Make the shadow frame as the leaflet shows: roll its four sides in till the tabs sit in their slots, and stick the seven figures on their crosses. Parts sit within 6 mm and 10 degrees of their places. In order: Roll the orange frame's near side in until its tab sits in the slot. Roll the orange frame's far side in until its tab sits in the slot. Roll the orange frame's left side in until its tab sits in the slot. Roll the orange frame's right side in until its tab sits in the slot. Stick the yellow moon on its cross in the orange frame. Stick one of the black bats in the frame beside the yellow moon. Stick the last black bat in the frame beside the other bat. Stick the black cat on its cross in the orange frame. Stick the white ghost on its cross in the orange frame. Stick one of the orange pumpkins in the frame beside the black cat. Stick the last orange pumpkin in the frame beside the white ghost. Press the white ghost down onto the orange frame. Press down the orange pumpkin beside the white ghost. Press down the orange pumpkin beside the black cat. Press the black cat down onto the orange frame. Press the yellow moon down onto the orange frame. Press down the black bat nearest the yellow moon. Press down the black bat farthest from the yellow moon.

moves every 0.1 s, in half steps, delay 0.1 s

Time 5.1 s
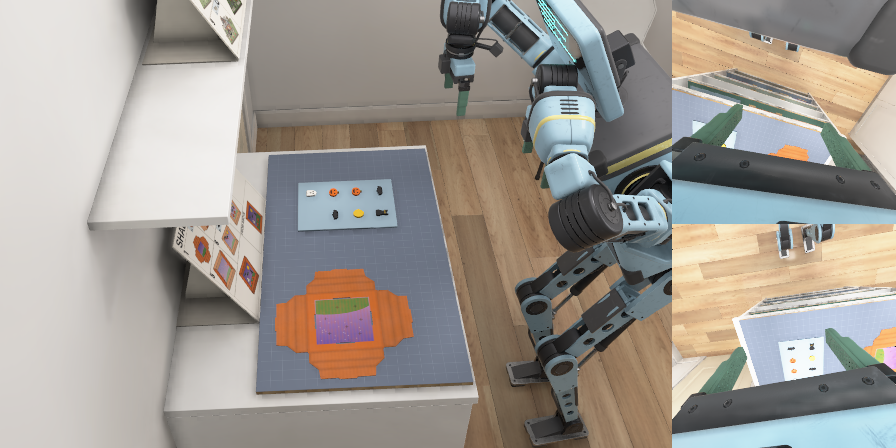C544 R569742612500600500512500401110e590706683 L605741544500600500512500401110e604707469

hold
B502502499
B507507497
B514513495
B521520492
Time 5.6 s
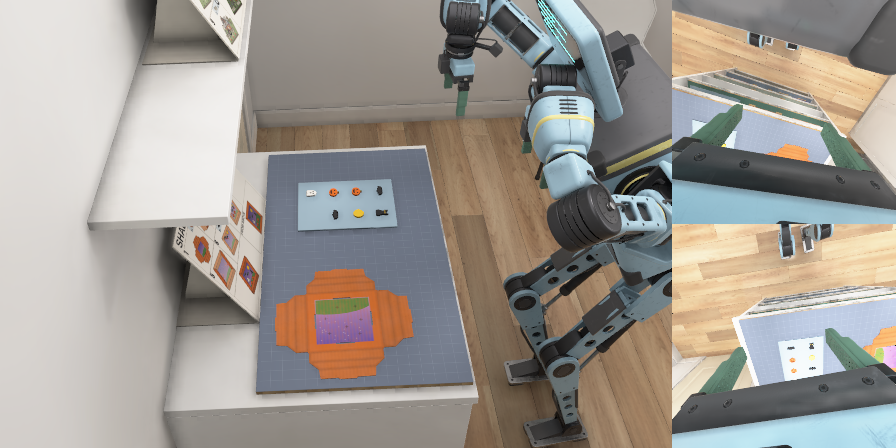C544 R567742611500600500512500401110e589706681 L603741542500600500511500401110e601707467

B527526490
B531530488
B534532487
B535534486
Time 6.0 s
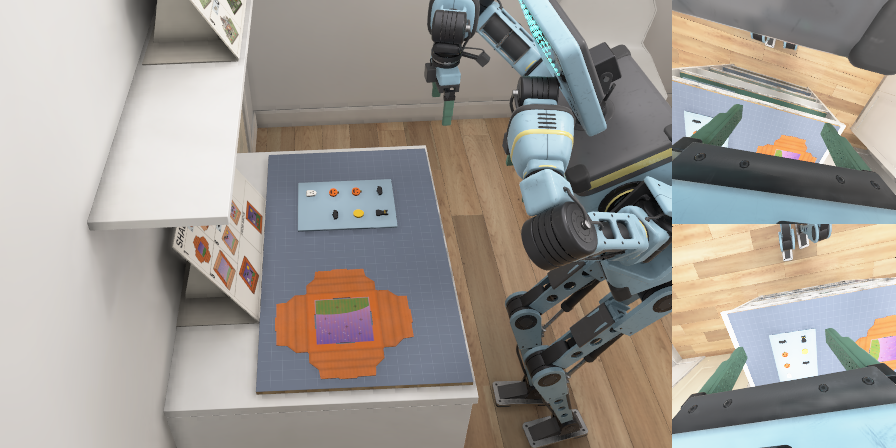C544 R557742600500600500508500400110e581706670 L590741530500600500508500400110e586707455

B535534486
B534533486
B532530488
B527526490
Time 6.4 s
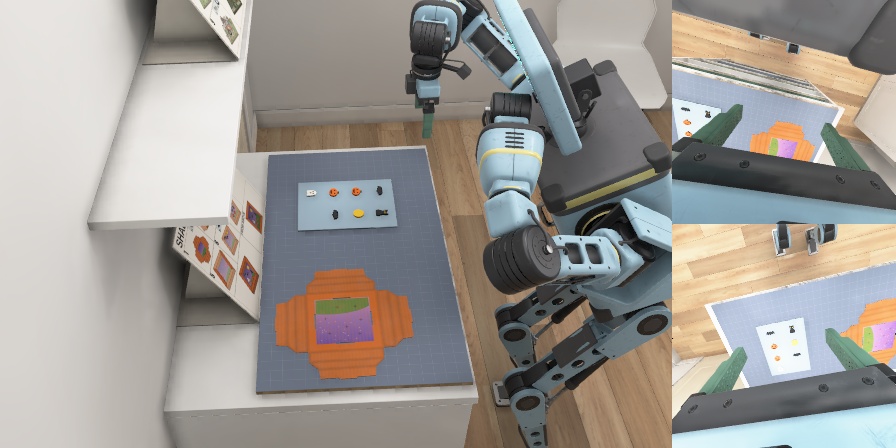C544 R545742588500600500504500400110e572706657 L575741517501600500504500400110e568707443

B522521492
B516515493
B508508496
hold
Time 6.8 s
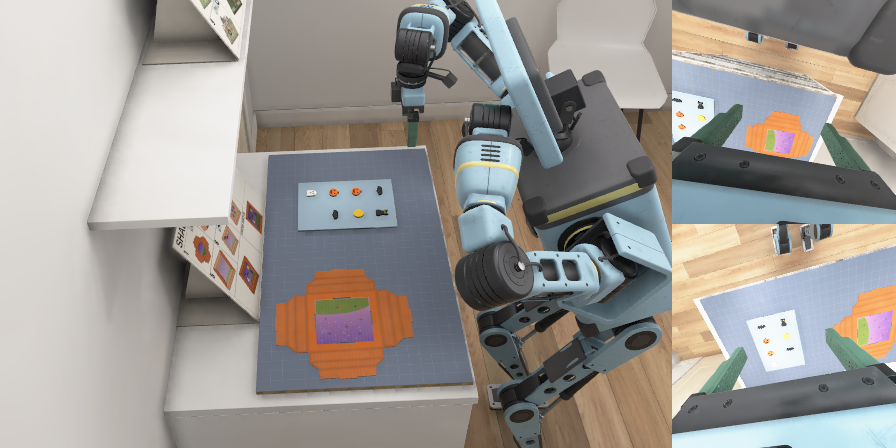C544 R538742583500600500502500400110e567706651 L567741511501600500502500400110e559707437

hold
hold
hold
hold
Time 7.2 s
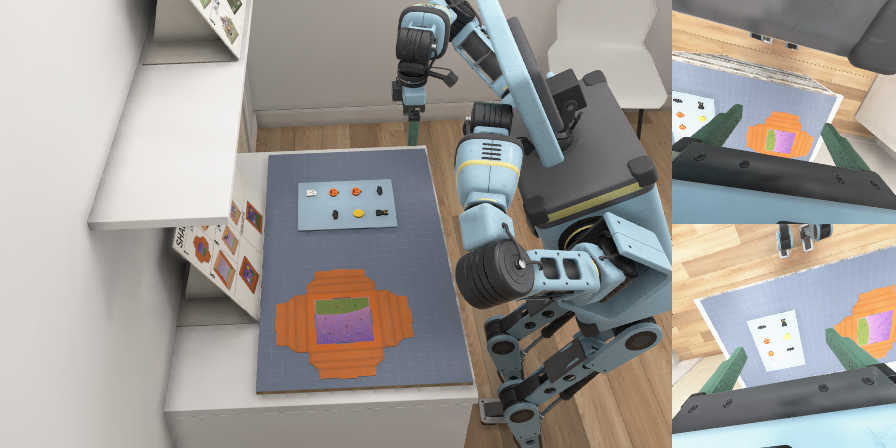C544 R539742584500600500502500400110e568706652 L568741512500600500502500400110e560707437

hold
hold
R483524485502500499460 L474524493504500500460
R464550465504500500460 L443550482511500500460
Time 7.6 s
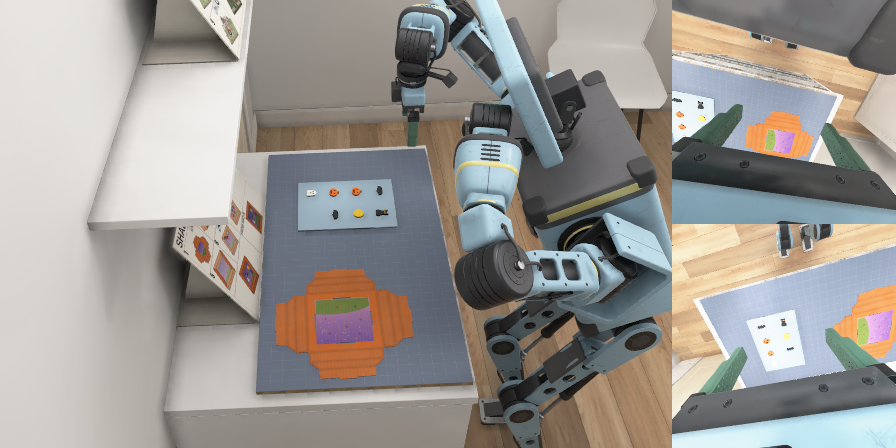C544 R538743583500600500502500400102e566707651 L566743512500600501502501400108e559709436

R447572448504498500460 L415574472515498500460
R439582441504498500460e447518444 L403582468516498502460
R439588441504498500460e446522436 L399586470516498502460
R437588441505500502460e448524431 L399586470519498503460
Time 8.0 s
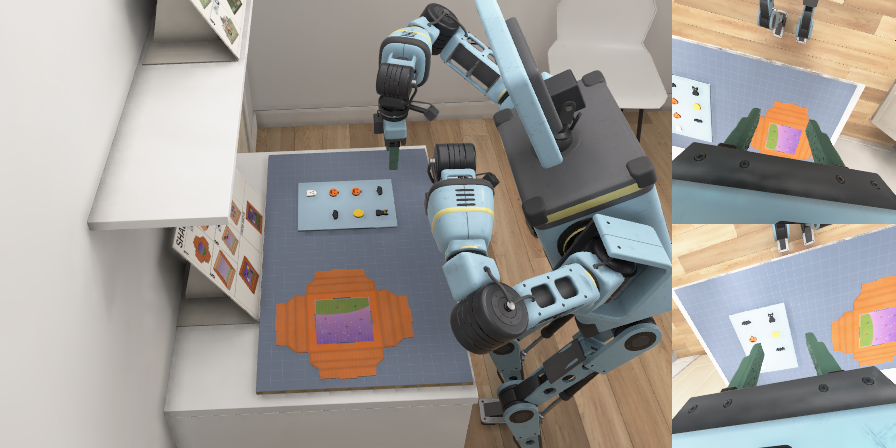C544 R526760571500600504503504400044e555711639 L546760506500599513503513401050e559726425

R436588440505500502460 L398588468519498503460
R436586438505498502470 L398588468518498501464
R436588440505498502500 L398588468518500501500e512560478
R436588440505498502500 L397588469519500503500e509554485
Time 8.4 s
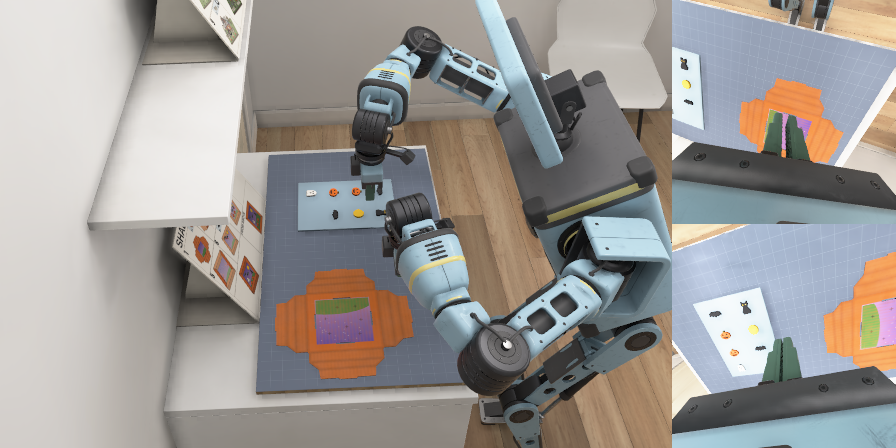C544 R512779558500600509504509400000e544719623 L525779500500597526504526404000e561742418

R436588440504498500500 L397586469519498503500e504552494
R439586441504498500500 L399586470519498503500
R447574448505500502500 L411572473516498502500
R457560457505500502500 L429560479512498504500
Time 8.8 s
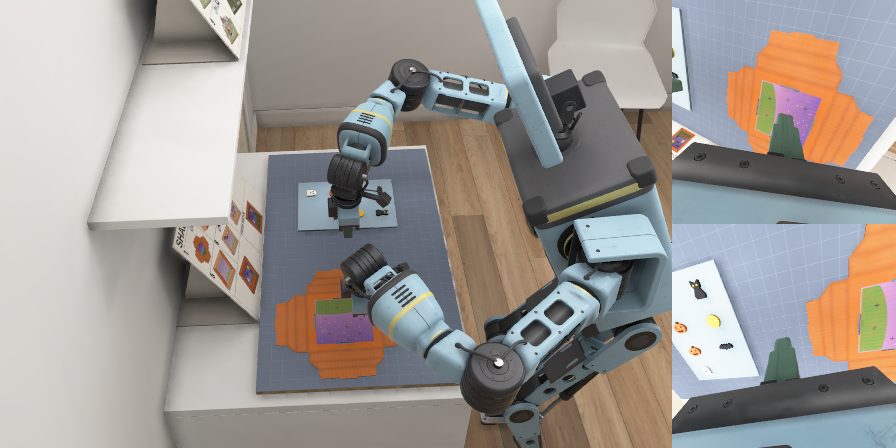C544 R499797546500599513505513401000e538730604 L504797493499592538505538408000e561753419

R472536473 L454534488508498503500
R486518486 L476518495
L489504500503500501500
R498502501
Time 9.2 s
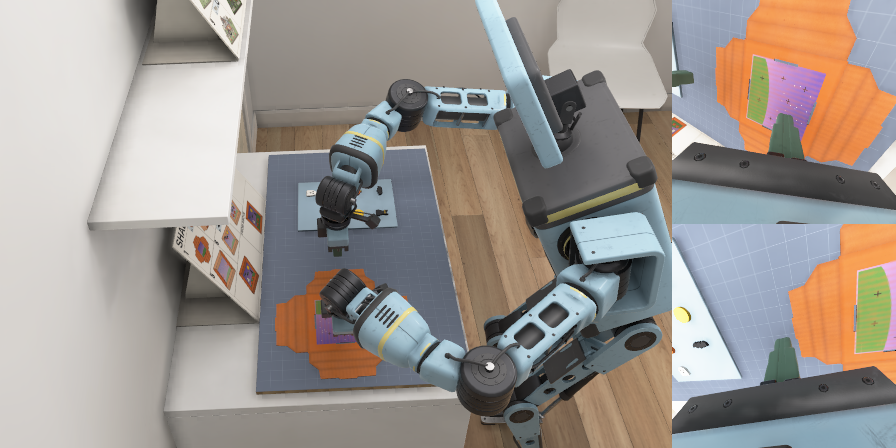C544 R495802542500599514505514401000e537735597 L498802492498591542505542409000e560756420

hold
L500500500
R500502500 L500502500
R505518507 L507518508
R509538511 L512536514
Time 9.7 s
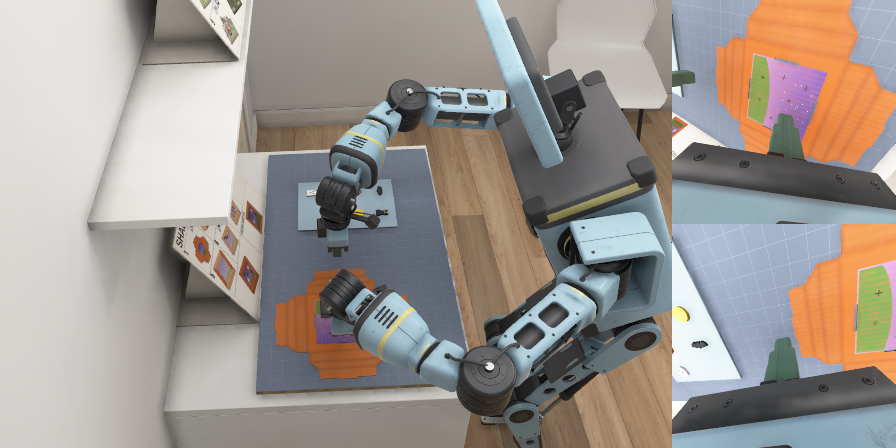C544 R495804543499599514505514401000e537735598 L498803492498590543505543410000e560757420

R506544509 L509546511
R502538504 L502542504
R501528497 L499540498e501510502
R501520493500498500500 L500534500
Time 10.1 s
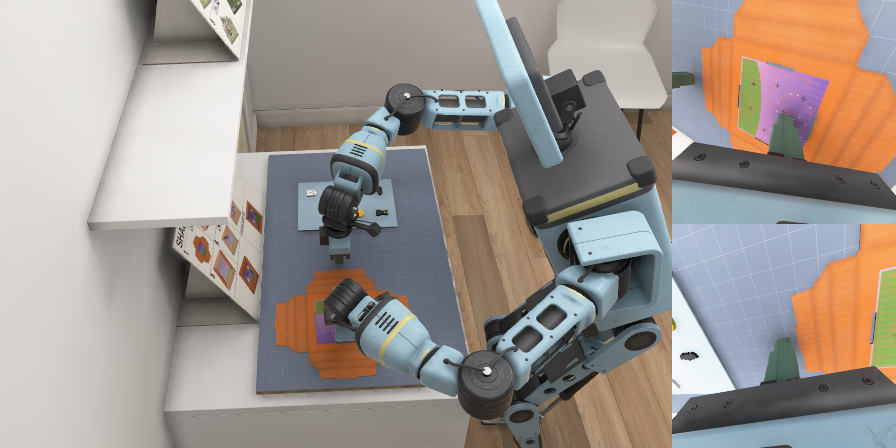C544 R496812544499599514505514401000e537739599 L499813494498590543505543410000e560760421

R501510487 L501520502498500501500
R500506485
R497502488 L500518500
hold
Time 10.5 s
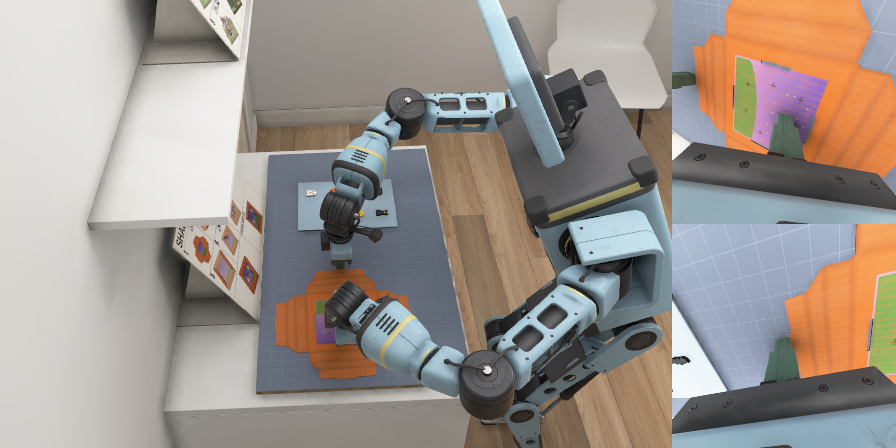C544 R497813542499599514506514401000e537740596 L499813494497591542504542409000e560760421

hold
R499482492
R499460487
R501442476
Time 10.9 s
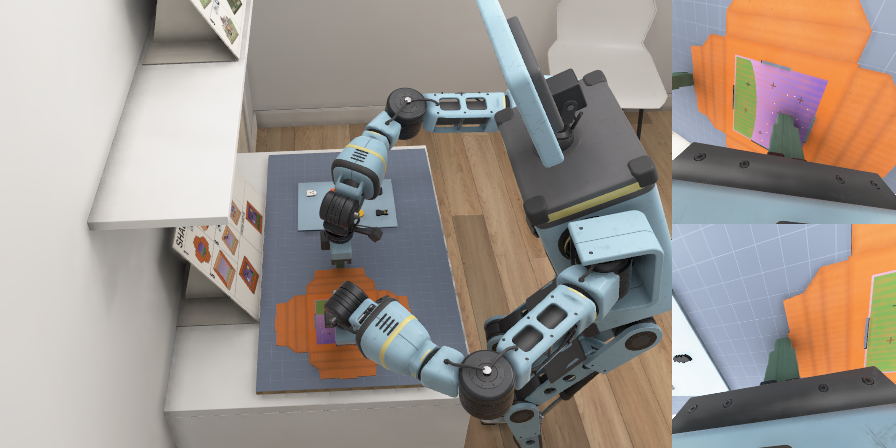C544 R497809541499599515506515401000e537739596 L499813494497591542504542409000e560760421

R501442470
R500476494
R495520526e497502525
R493554535e496516528
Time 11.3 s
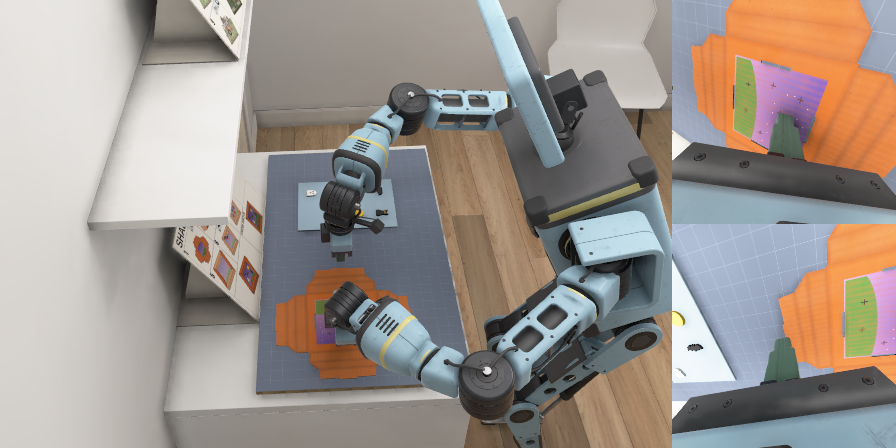C544 R497805541499599514506514401000e537736596 L499813494497591542504543410000e560760421

R496564521
R499544498497500499500
R498516486496500500500
R498496484498500501500
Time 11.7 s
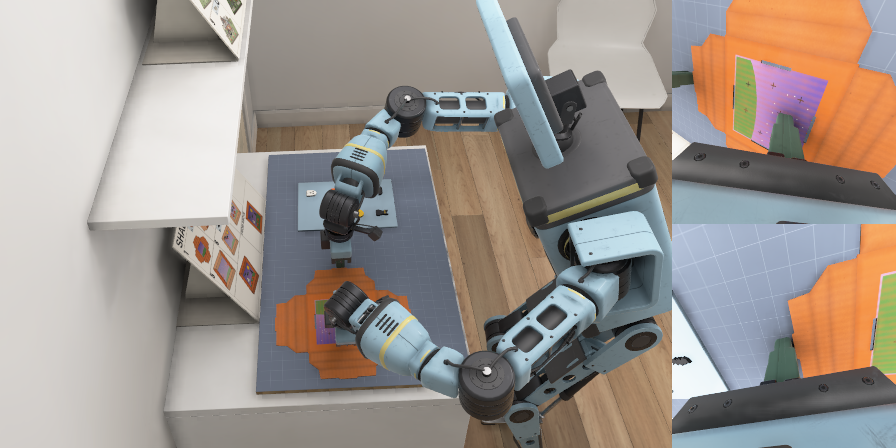C544 R497813542499599513506513401000e537740598 L499813494497591542504542409000e560761421

R498486486503500501500
R500472483504500500500
R500466478
R499480472493500499500
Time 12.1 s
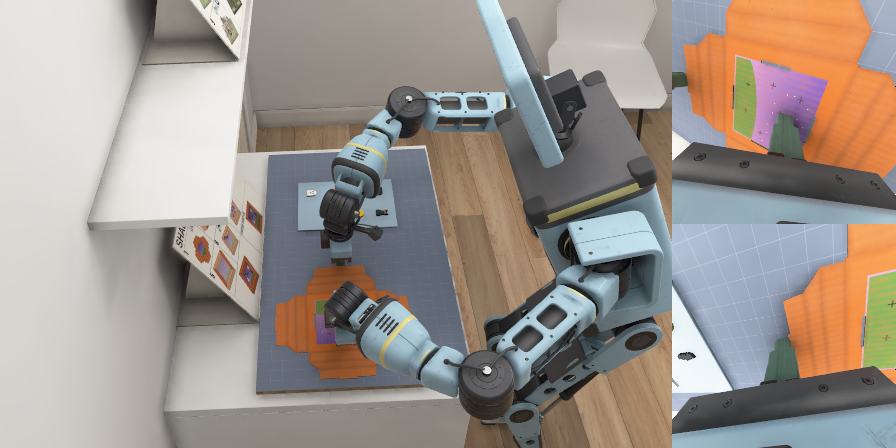C544 R497808540499599516505516401000e537738595 L499813494497591542504542409000e560761421

R499500470487500499500
R501518470494500500500
R500524468503500501500
R499508477500500500500
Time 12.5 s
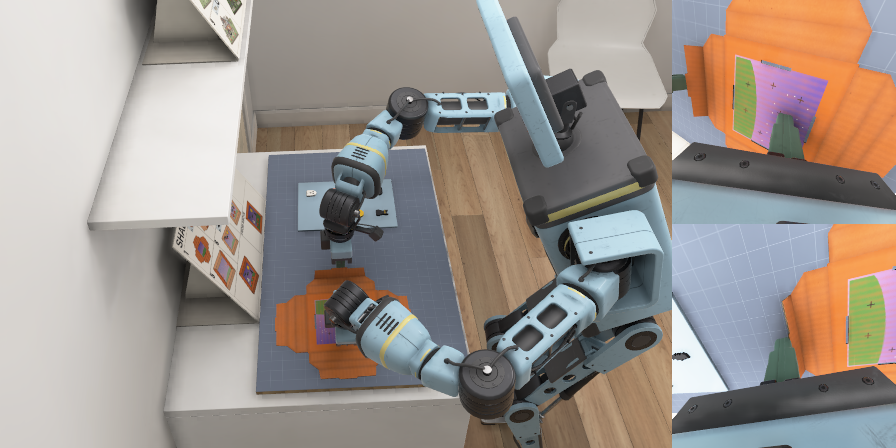C544 R497810536499599513506513401000e537739591 L499813494497591542504542409000e560761421

R500484489491500499500
R498470486487500499500
R500472474485500500500
R502478467485500500500
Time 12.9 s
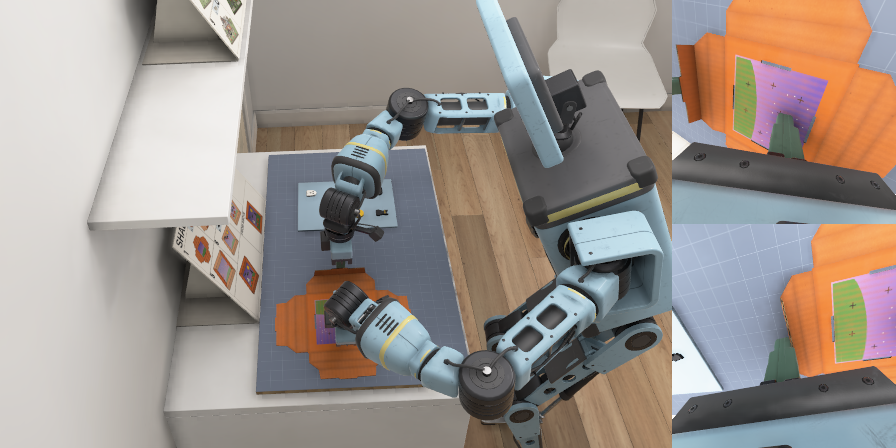C544 R497805533499600506505506400000e537738593 L499813494497591542504542409000e560761421

R501480465487500499500
R502486462488500498500
R502492462490500497500
R501502470
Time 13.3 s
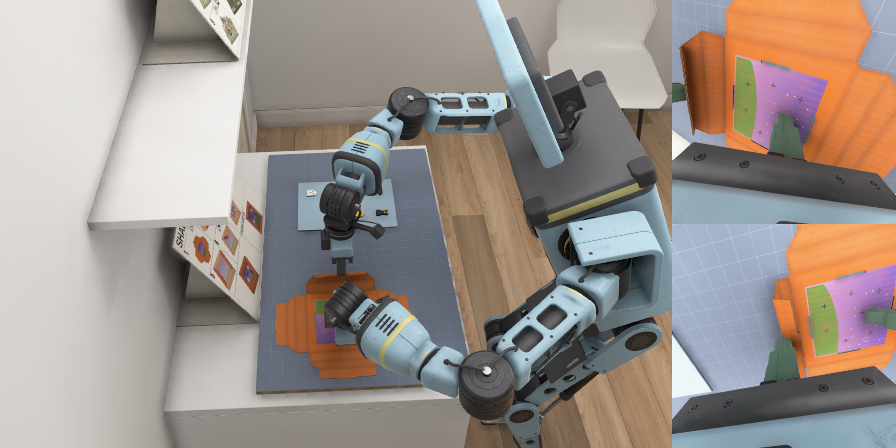C544 R497802526500600498505498400000e537737592 L499813494497591542504542409000e560761421

R501512476
R500524483500498500500
R499534487
R499546487
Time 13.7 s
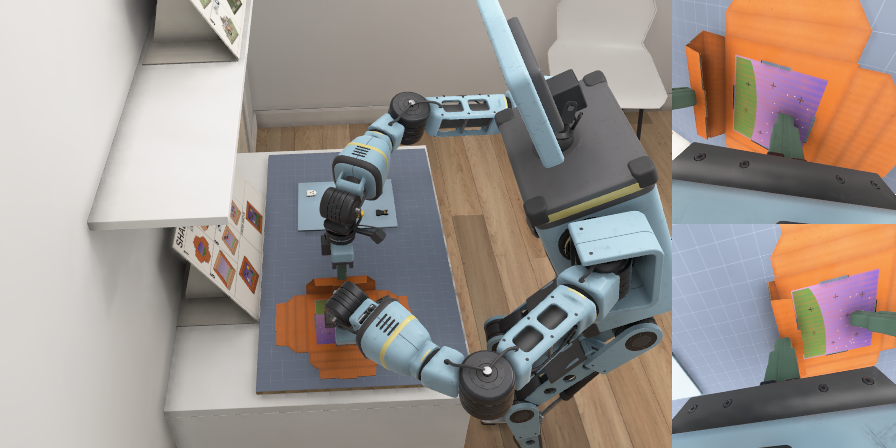C544 R498802522500600497506497400000e538738588 L499813494497591542504542409000e560761421

R499554487499500498500
R500540494497500499500
R499522503
R499508503496500500500
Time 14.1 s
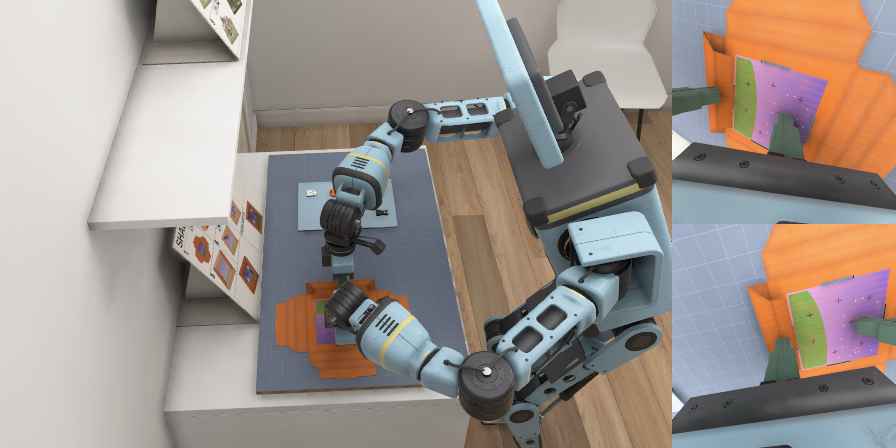C544 R498809521500600495506495400000e537742587 L499813494497591542504542410000e560761421

R499504498496500500500
R500504494491500499500
R499504487488500498500
R499506481484500498500
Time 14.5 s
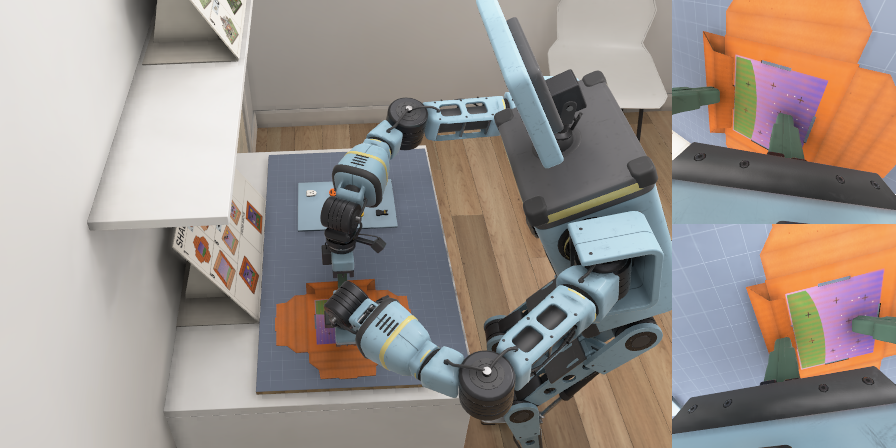C544 R498809520500599489506489401000e537743590 L499813494497591542504542409000e560761421

R499504481486500497500
R498494496496500500500
R498480520509500501500
R495476541518500501500
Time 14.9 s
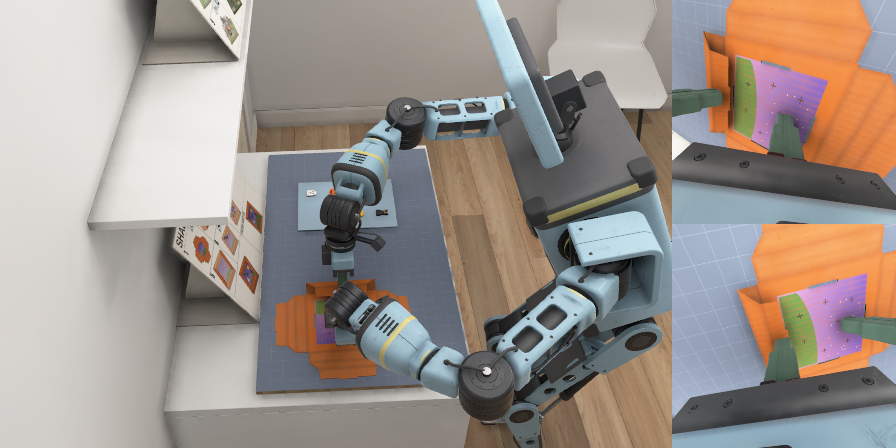C544 R498806520500599487506487401000e537742592 L499813494497591542504542410000e560761421

R495486552522500500500e503468507
R494502554518500501500e500480517
R493518551512500502500
R494536533506500500500
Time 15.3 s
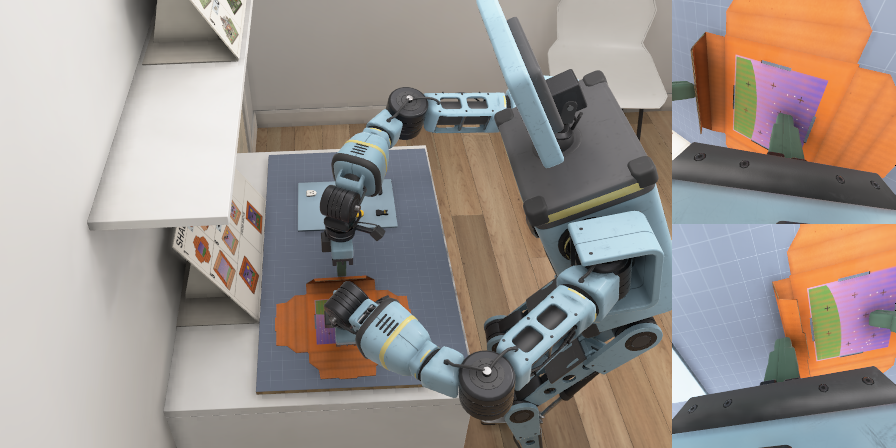C544 R497806531500600499506499400000e537738595 L499813494497591542504542410000e560760421

R496542510
R500530485504500500500
R501510470509500501500
R502496467513500501500
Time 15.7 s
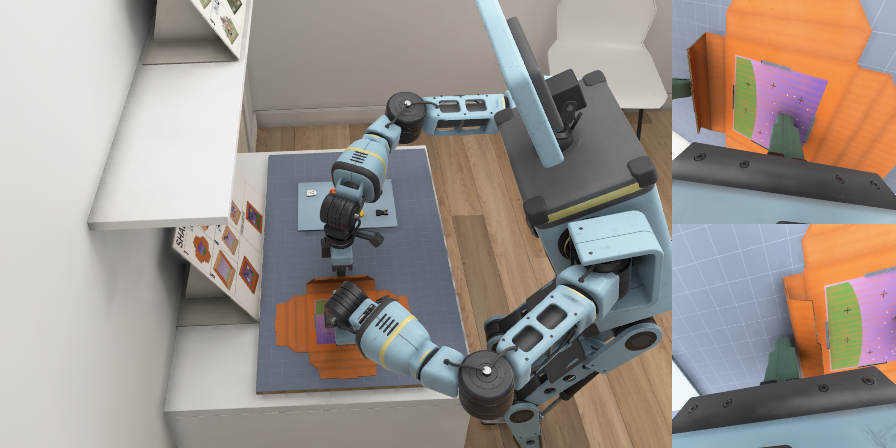C544 R497812530500600503506503400000e537742591 L499813494497591542504542409000e560760421

R501492470515500500500
R501494465512500502500
R501500465507500501500 L501518502
R501510471
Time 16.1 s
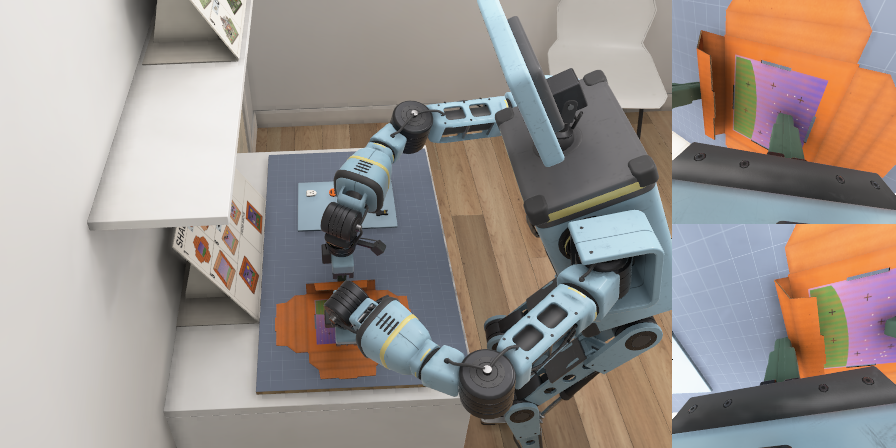C544 R497808525499599514505514401000e539740580 L499813494497591542504542409000e560760421

R501512480500500500500
hold
hold
R498504494
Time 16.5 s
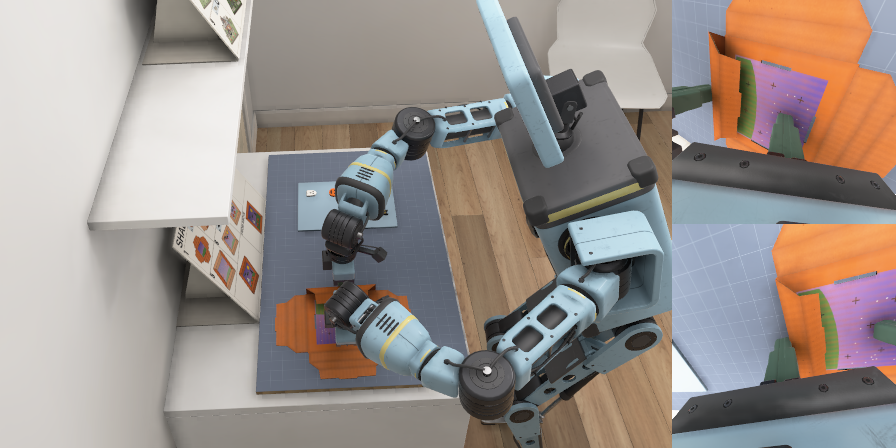C544 R498809523499599514505514401000e539741578 L499813494497591542504542409000e560760421

hold
hold
R498488501
R499472507
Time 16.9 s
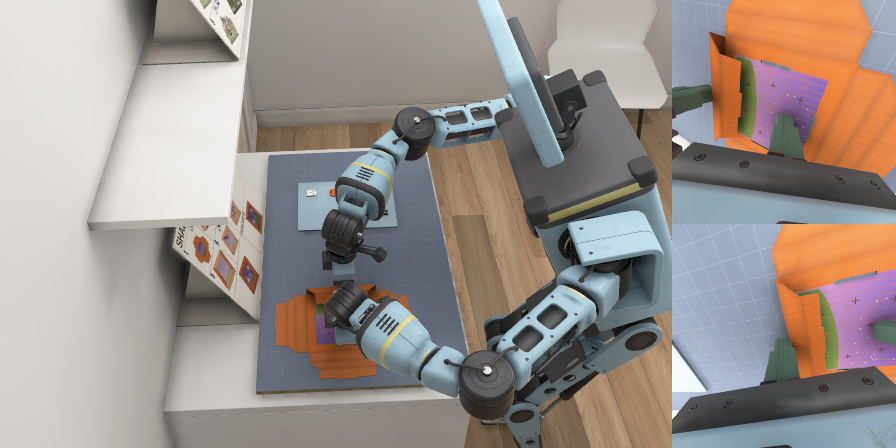C544 R498809523499599514505515401000e539741578 L499813494497591542504542409000e560760421

R497464508495500498500
R497472508490500497500
R497484503489500500500
R498492496489500500500
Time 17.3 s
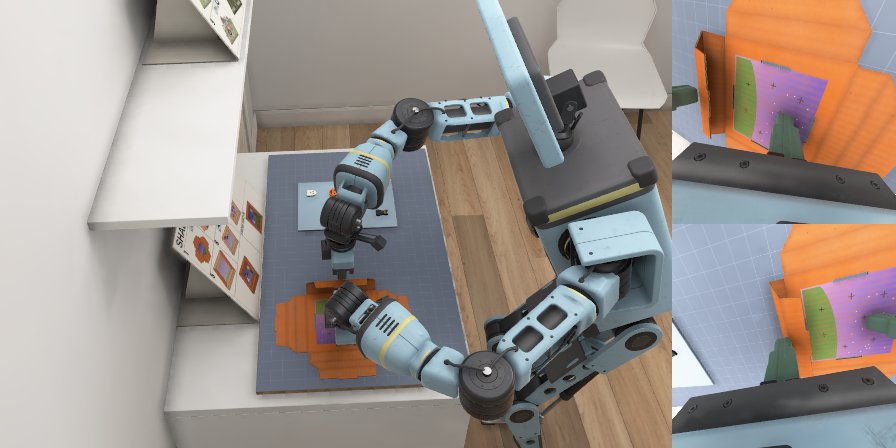C544 R498802525499600509506509401000e538737584 L499813494497591542504542409000e560760421

R498502490491500499500
R500510489493500499500
R500520489490500497500
R499526492487500499500
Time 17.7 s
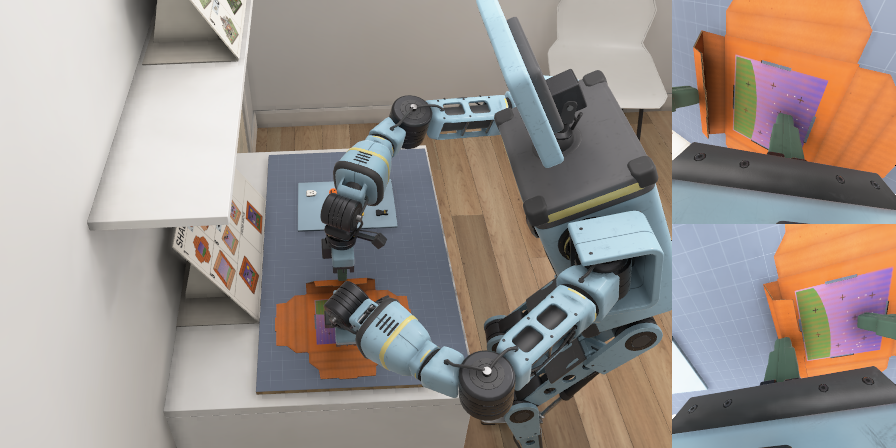C544 R498804522500600502506502400000e538739585 L499813494497591542504542410000e560760421

R498534494488500498500
R498538494493500499500
R497532497
R496520502
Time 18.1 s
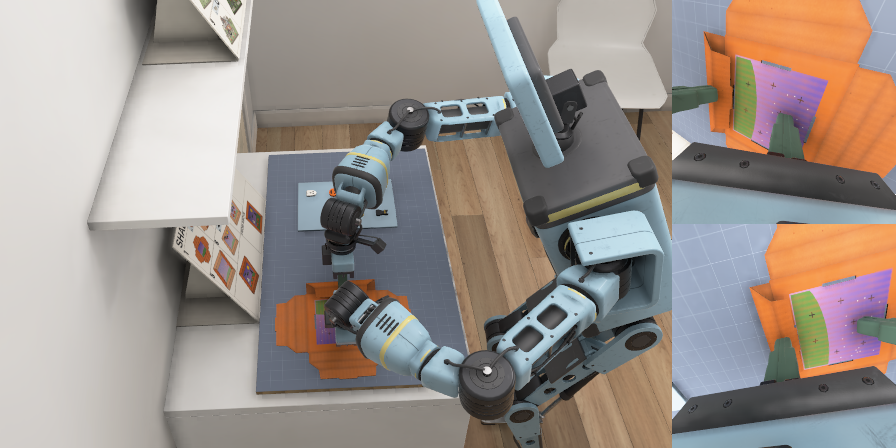C544 R498809521500600496506496400000e537742587 L499813494497591542504542409000e560760421

R496508502494500500500
R497502499487500499500
R498502494485500500500
R497504488488500498500
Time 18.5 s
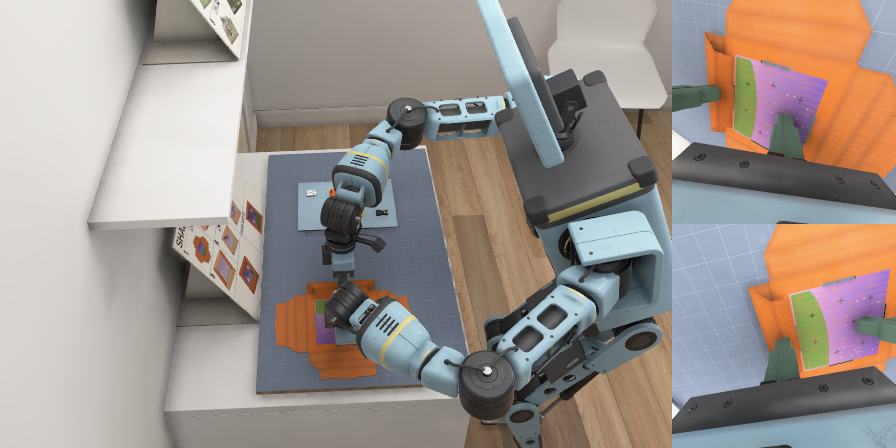C544 R498810521500599489505489401000e537743592 L499813494497591542504542409000e560760421

R498502479
R500498474
R499486492
R497474519504500500500
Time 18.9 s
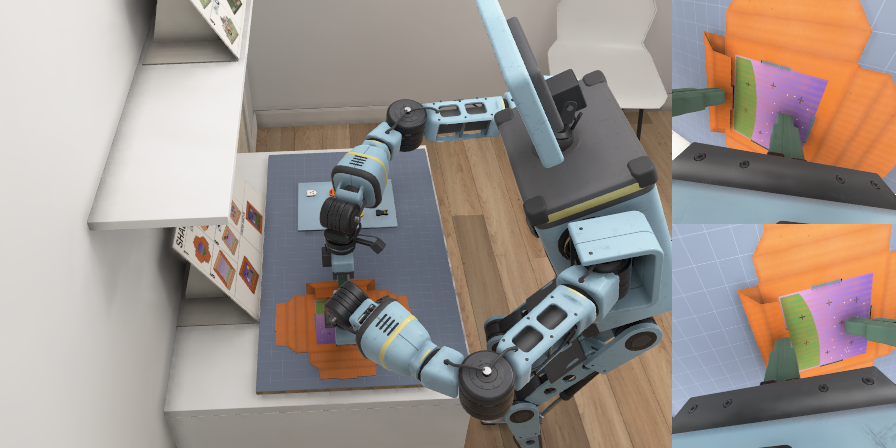C544 R498808518501599487506487401000e537743590 L499813494497591542504542410000e560760421

R493476542512500502500e500468515
R493486551518500501500
R493502552518500501500
R494520550513500501500
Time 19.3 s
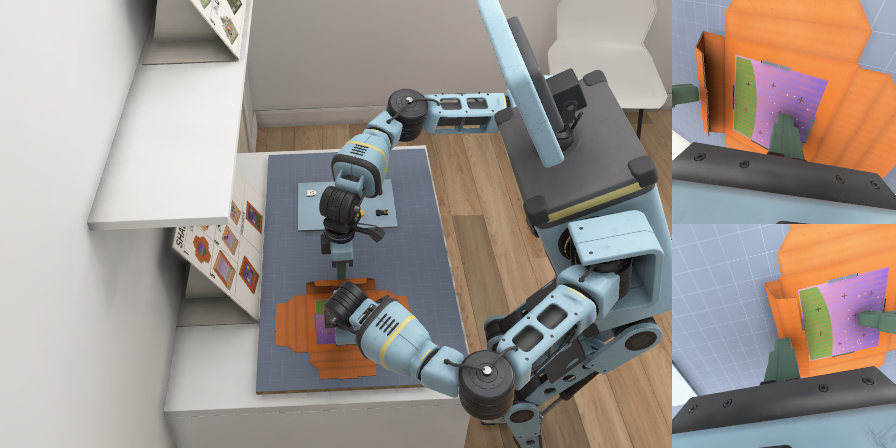C544 R497805528500600497506497400000e537738594 L499813494497591542504542410000e560760421

R496534532
R498542512
R500530485504500500500
R501510470509500501500
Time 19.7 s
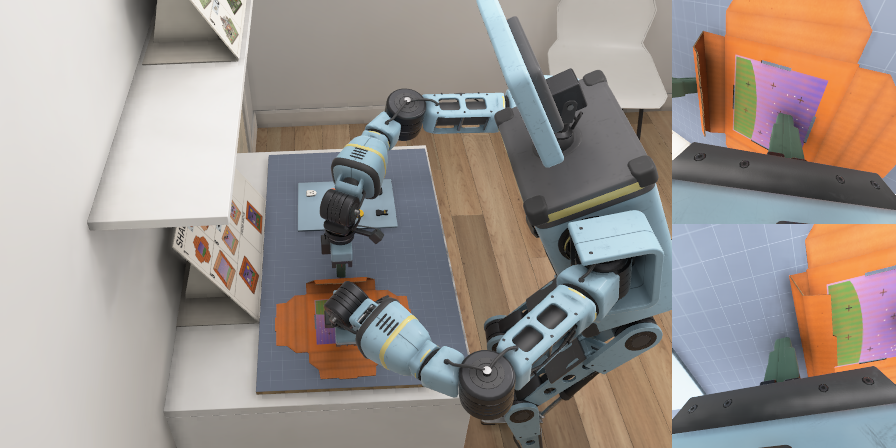C544 R497812531500600501506501400000e537741594 L499813494497591542504542409000e561760421

R500496468513500501500
R500492474515500500500
R501494470513500501500
R501498470511500500500
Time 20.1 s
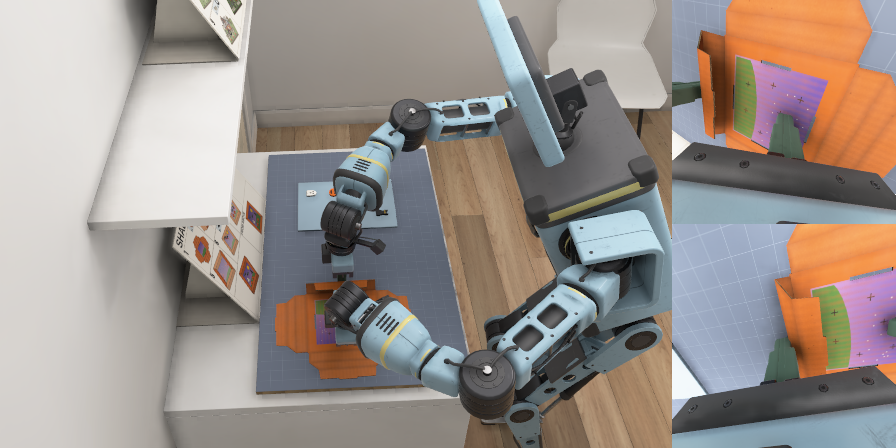C544 R497809526499599511505511401000e538741583 L499813494497591542504542409000e560760421

R501504476
R501504487
R500504494
hold
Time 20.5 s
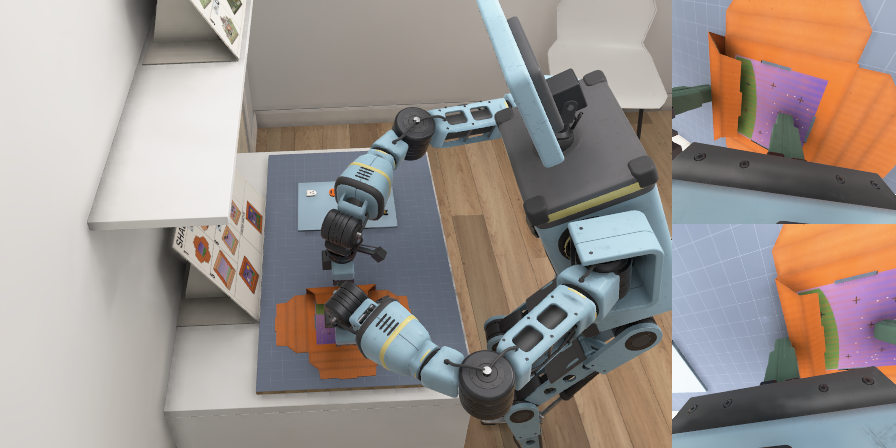C544 R498809523499599514505514401000e540741578 L499813494497591542504542409000e561760421

hold
R500500496
R500486500
R498472505
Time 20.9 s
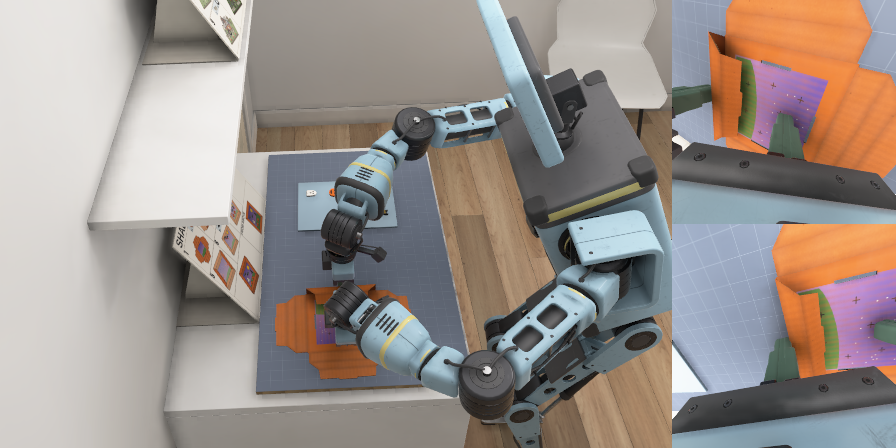C544 R498808523499599514505514401000e539741578 L499813494497591542504542409000e561760421

R497466508496500500500
R497474510493500499500
R498484505489500500500
R498492496488500498500
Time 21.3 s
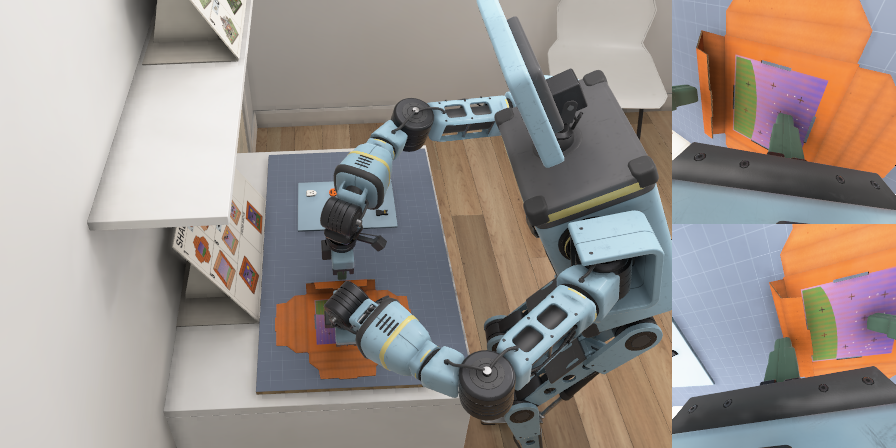C544 R498802525499600509506509401000e539737584 L499813494497591542504542409000e561760421

R498502490490500497500
R499510487493500499500
R500518489491500499500
R499524492487500499500
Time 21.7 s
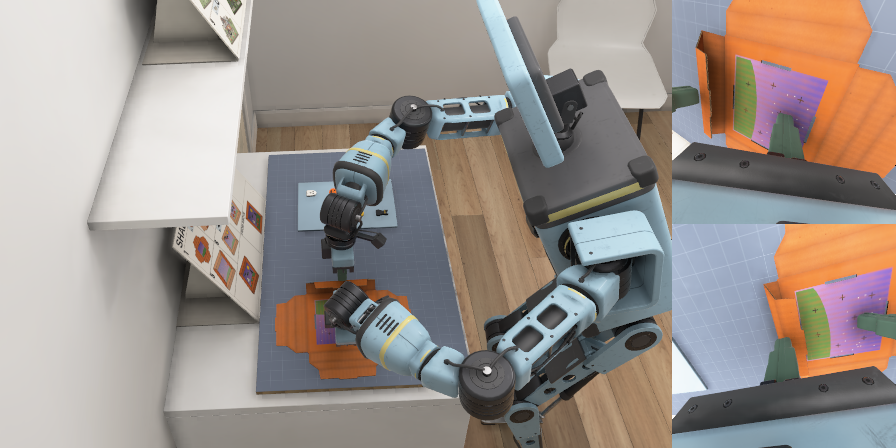C544 R498804522500600502506502400000e538739585 L499813494497591542504542409000e560760421

R498528494488500498500
R498530494491500499500
R497526497
R496518502
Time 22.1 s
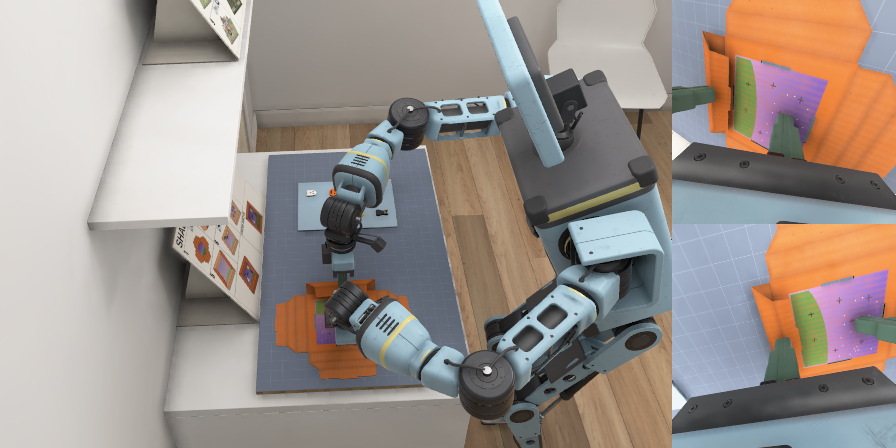C544 R498808521500600495506495400000e537742588 L499813494497591542504542409000e560760421

hold
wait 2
R496510502
R496512502503500501500
hold
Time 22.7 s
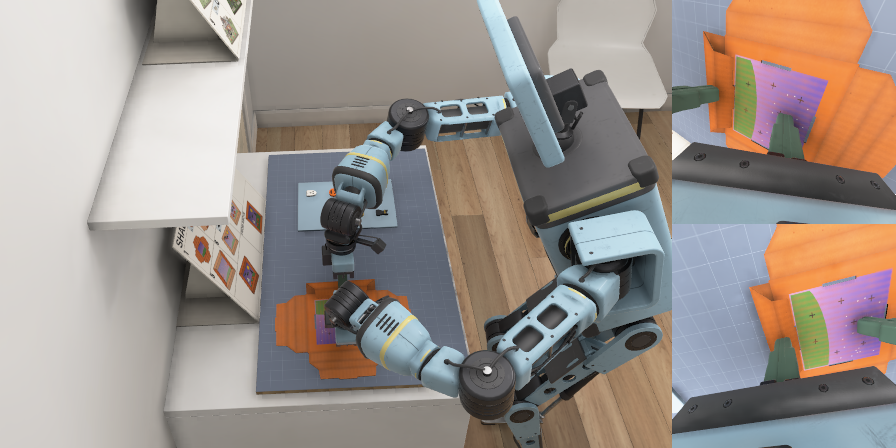C544 R498809521500600496506496400000e537742588 L499813494497591542504542409000e560760421

hold
R497512499
R498512494499500498500
R497510493497500499500
R497508488496500500500
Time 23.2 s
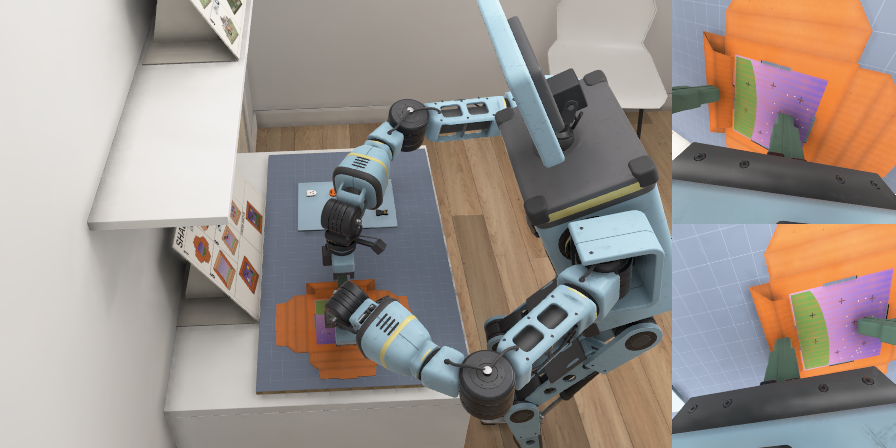C544 R498809521500600496505496400000e537742588 L499813494497591542504542409000e560760421

R498502486494500500500
R498498486494500500500
R499496492496500500500
hold
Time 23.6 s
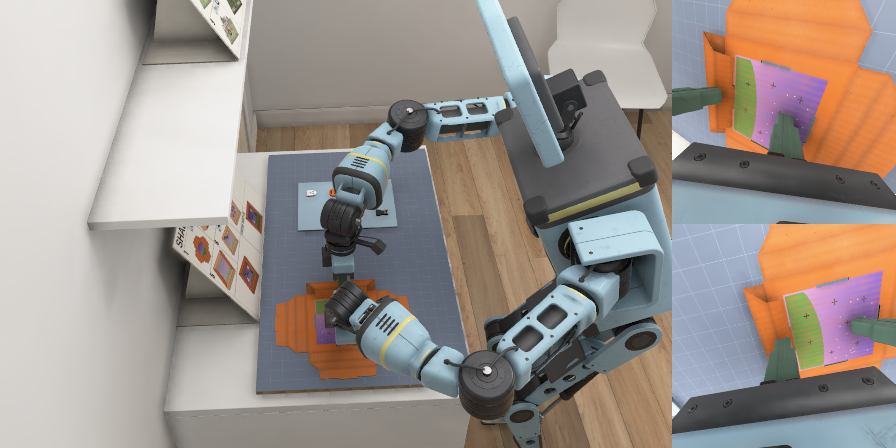C544 R498809519500600492506492400000e537743588 L499813494497591542504542409000e560760421

hold
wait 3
R496502502
R496504502
hold
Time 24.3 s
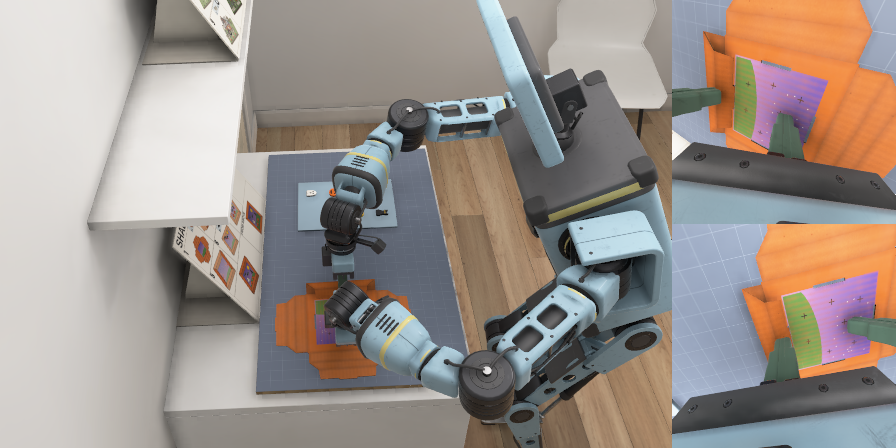C544 R498808519500600492505492401000e537743588 L499813494497591542504542409000e560760421

hold
hold
R498492505496500500500
R496482512494500500500
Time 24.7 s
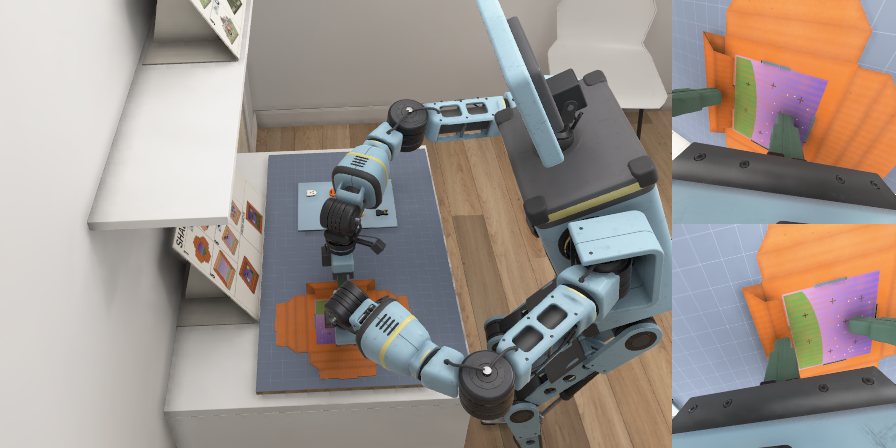C544 R498808520500600491506491401000e537742589 L499813494497591542504542410000e560760421

R495478530504500500500
R495486545515500500500
R493502552517500500500
R494518550513500499500
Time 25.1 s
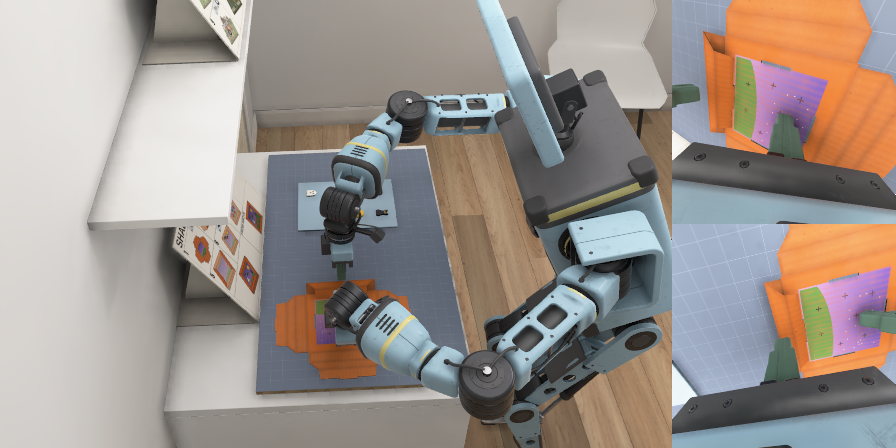C544 R497805528500600497506497400000e537739594 L499813494497591542504542409000e560760421

R497536534506500500500e498504516
R498542512
R498530486504500500500
R501512470509500501500
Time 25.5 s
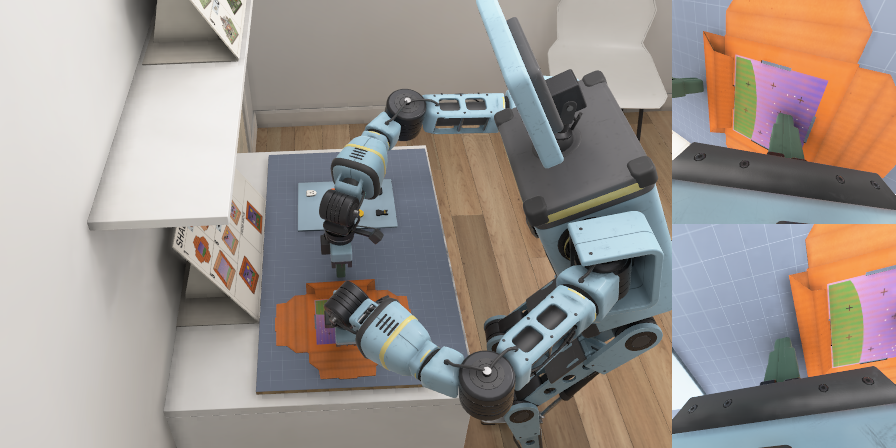C544 R497812531500600501506501400000e537741594 L499813494497591542504542409000e560760421

R502498467513500501500
R500490474515500500500
R501490470513500501500
R501492465509500501500
